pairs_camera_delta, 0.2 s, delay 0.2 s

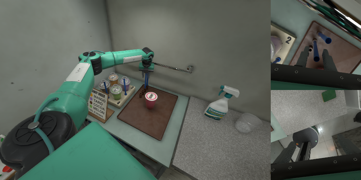R 515 146 199, 0 74 67, 77 43 -48, 110. L 87 -113 892, 4 62 79, 99 11 -13, 36. Base. Head 40 42. Camera 692, 0 -74 -67

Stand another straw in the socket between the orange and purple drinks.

R: position x=+0 y=+0 z=+0 | L: position x=+1 y=+0 z=+0 grip=-26 | base forward=+0 left=+0 turn_left=+0.0
